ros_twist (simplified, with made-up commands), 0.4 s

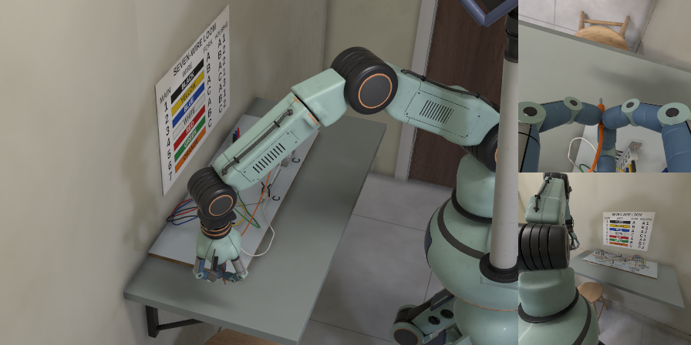R 439 377 94, -1 -15 -99, 97 -24 3, 3, tips 0 -12 133, 6 3 130, -6 6 133. Base. Camera -15 1445 1254, 26 -75 -61, -94 -35 2

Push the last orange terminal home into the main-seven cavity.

twist: {linear: {x: 0.006, y: -0.055, z: -0.012}, angular: {x: 0.00, y: 0.00, z: 0.00}}
gripper: {position: 0.000}
thumb: {thumb_x: 0.000, thumb_y: 0.000, thumb_z: 0.000}
index: {index_x: 0.000, index_y: 0.000, index_z: 0.000}
middle: {middle_x: 0.000, middle_y: 0.000, middle_z: 0.000}
cmd_vel: {linear: {x: 0.000, y: 0.000}, angular: {z: 0.000}}
